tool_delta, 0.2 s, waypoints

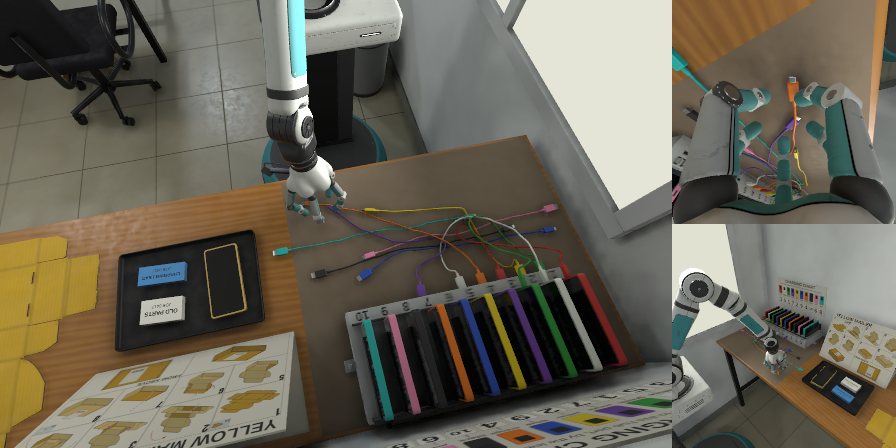R -54 749 367, 16 97 -18, 91 -7 41, 61, tips 0 -39 147, 33 -12 146, 23 31 147, -23 31 147, -37 -11 146. Base. Camera 1599, -2 92 39, 100 2 0

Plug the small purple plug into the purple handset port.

R511511500502499511501i506500502m501500500r499501500l499500501
